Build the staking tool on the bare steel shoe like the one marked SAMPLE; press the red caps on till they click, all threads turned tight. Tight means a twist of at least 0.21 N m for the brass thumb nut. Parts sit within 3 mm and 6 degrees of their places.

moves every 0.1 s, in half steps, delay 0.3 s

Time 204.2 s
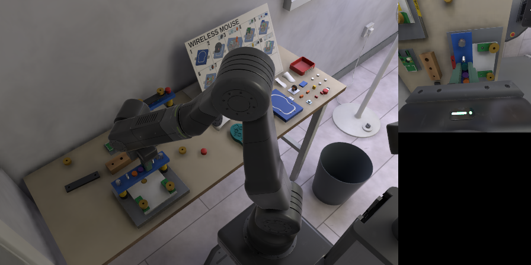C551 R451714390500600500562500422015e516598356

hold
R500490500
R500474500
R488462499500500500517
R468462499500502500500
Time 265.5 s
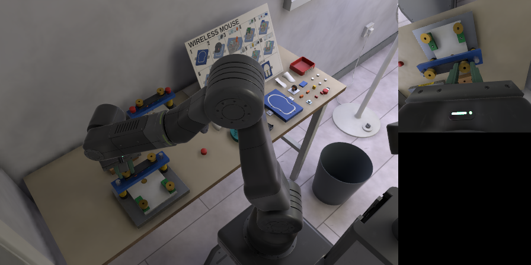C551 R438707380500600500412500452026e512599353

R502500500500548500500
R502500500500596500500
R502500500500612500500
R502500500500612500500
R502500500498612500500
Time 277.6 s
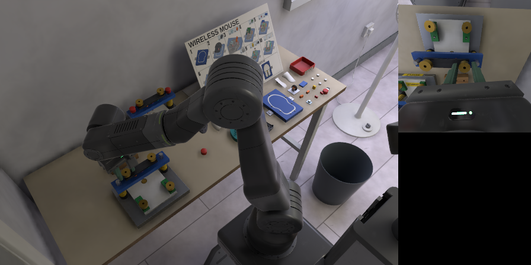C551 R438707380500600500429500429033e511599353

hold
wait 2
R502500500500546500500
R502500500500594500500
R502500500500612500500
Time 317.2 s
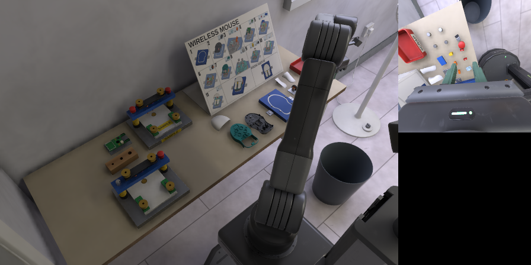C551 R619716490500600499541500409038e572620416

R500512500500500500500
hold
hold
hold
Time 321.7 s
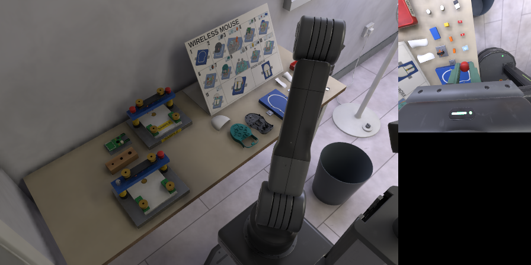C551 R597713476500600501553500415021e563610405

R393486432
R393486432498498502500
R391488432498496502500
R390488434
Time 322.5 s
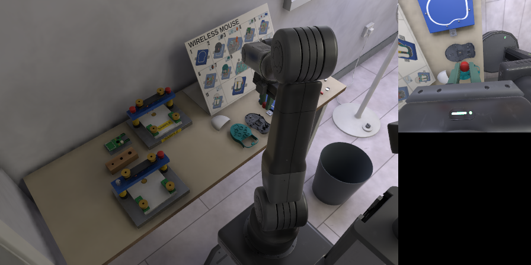C551 R552708449500600500556500417021e544596374

R390488434500498502500
R390488434
R390486434498498502500
R390488434498496502500
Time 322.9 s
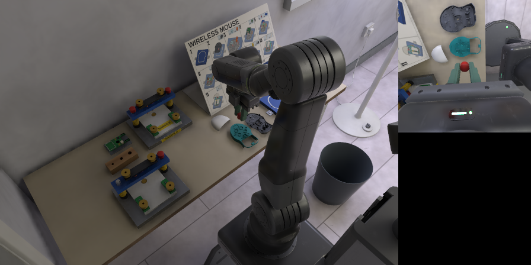C551 R526705432501600501557500418021e542593360

R390488436
R390488436
R388486434500498502500
R388486434
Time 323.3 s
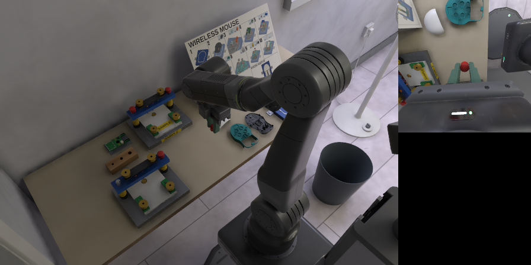C551 R502703418501600500558500419021e543593353

R388488434498498502500
R388490436498498502500
R388492434
R388494434500498502500
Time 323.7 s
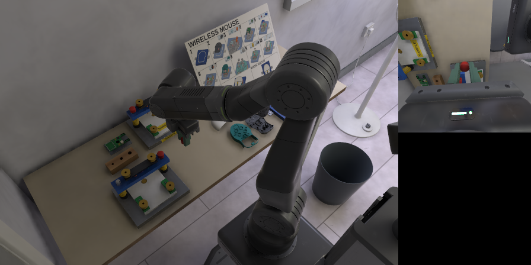C551 R482701405501600501559500419021e539593352

R388496434
R390500436498498502500
R396506439498498500500
R415520451
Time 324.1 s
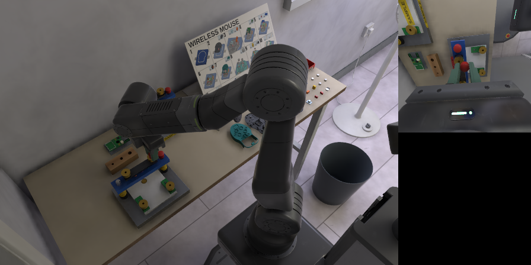C551 R455699388500600501561501420021e529594353

R439530465500498502500
R466532482
R487526493
R498514498
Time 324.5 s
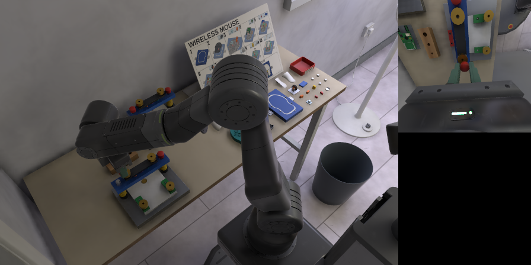C551 R435702376501600500561500421021e513598352

R502504500
hold
hold
hold
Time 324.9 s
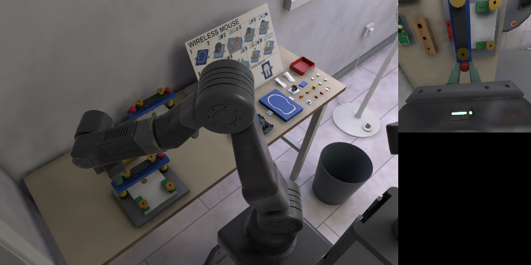C551 R432707375500600500562500421021e508600351

hold
R504498502
hold
R504500502
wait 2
R502498500
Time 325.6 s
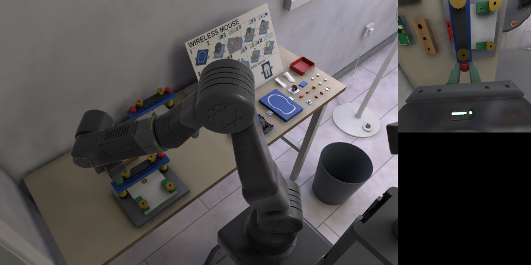C551 R432707375500600500562500421021e508600351

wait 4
R500504498
R500508498
R500514498
R502516500
R502516500
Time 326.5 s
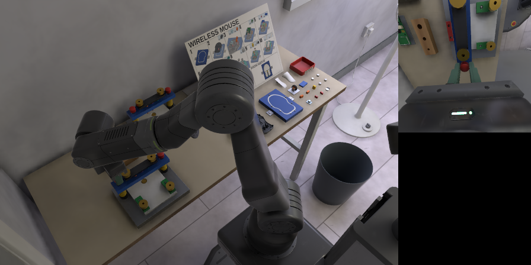C551 R432708375500600500562500421021e507600351

R502514500
R502514500
R502520500
hold
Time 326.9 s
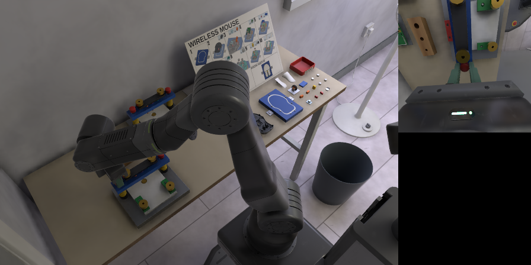C551 R432711375500600500562500421021e505601351

hold
R502510500
R502504500
R502498500
R502496500
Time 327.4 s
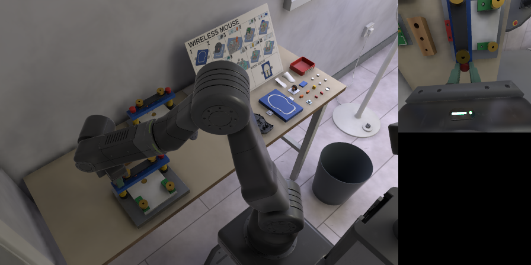C551 R432711375499600500562501421021e505601352

R502494500
hold
hold
R502498500
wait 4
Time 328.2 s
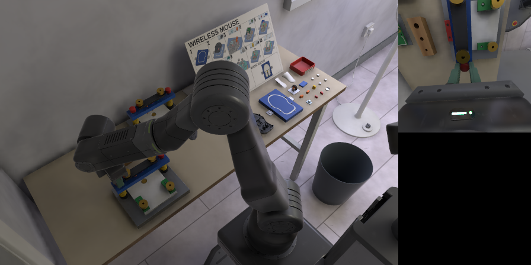C551 R432711375500600500562500421021e506601351

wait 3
R502498500500500500510
R502498500500500500509
hold
hold
R502494500
R502476500
R506452499498500500540
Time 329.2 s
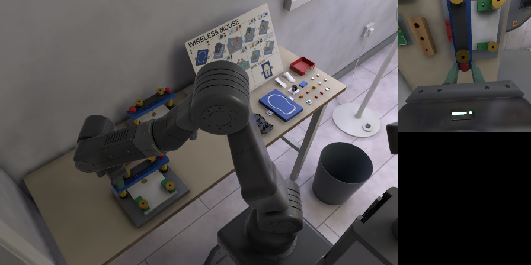C551 R432711375500600501562501421030e506601351

R521424496
R535404494500500500500
R545404491
R545420489
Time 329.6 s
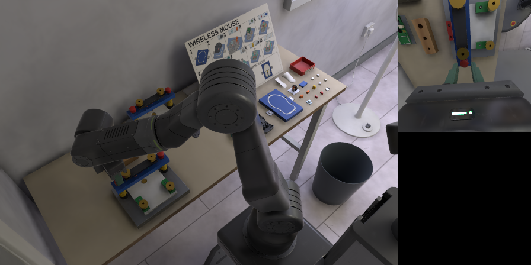C551 R432704374500600500562500421030e508600351

R533444491
R521466496
R510486499
R504496500
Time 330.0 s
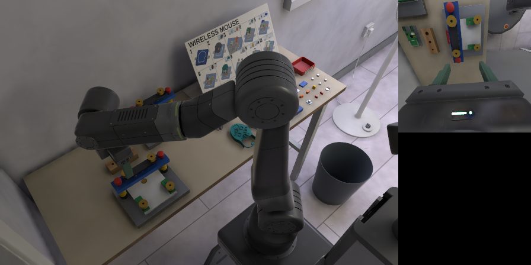C551 R441685372499600500562500421070e524595350

hold
hold
hold
hold
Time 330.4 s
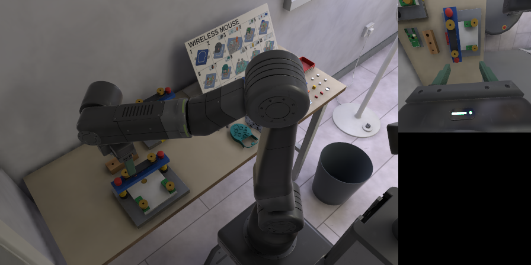C551 R443682372500600500562500421070e528594349

hold
hold
hold
hold
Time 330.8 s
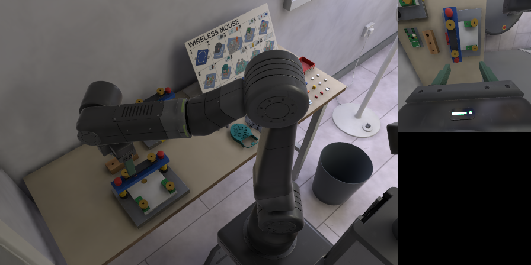C551 R443682372500600500562500421070e528594349

hold
hold
hold
hold
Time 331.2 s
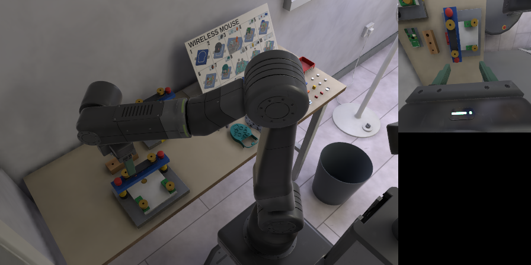C551 R443682372500600500562500421070e528594349

done
